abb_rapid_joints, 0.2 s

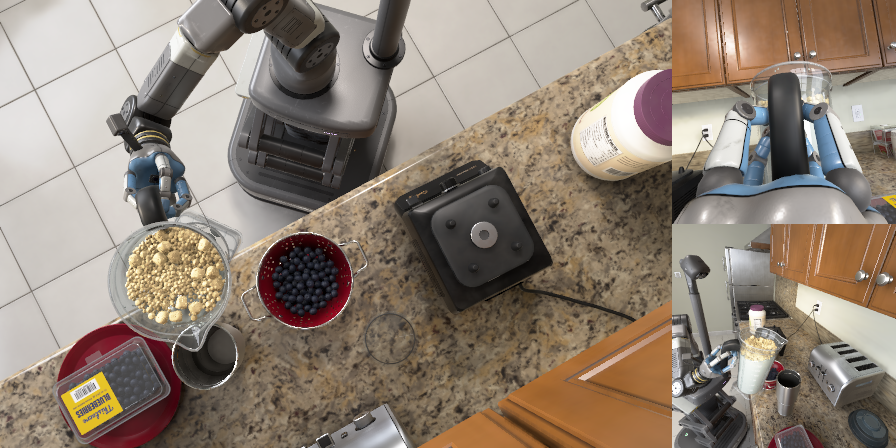R joints 35 10 119 129 103 13, 421 -65 320, 62 49 61, 76 -15 -64, 0, tips 0 -8 118, 7 0 117, 0 5 117, -4 0 117. Torso joints 106. Camera 466 172 1149, -12 -1 -99, -28 96 2
MoveAbsJ [34.8,10.2,119.0,129.3,102.5,13.1], vmax, fine, tool0;
g_MoveTo 0.0;
Set_thumb [0.0,-7.6,117.7];
Set_index [7.5,0.0,117.2];
Set_middle [0.0,5.5,117.1];
Set_ring [-3.7,0.0,116.6];
Set_torso [105.8];

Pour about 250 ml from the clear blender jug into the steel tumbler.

MoveAbsJ [34.9,12.5,118.4,129.9,103.8,11.2], vmax, fine, tool0;
Set_thumb [0.0,13.9,99.7];
Set_index [-23.7,0.0,88.1];
Set_middle [0.0,-23.7,88.0];
Set_ring [23.1,0.0,88.3];
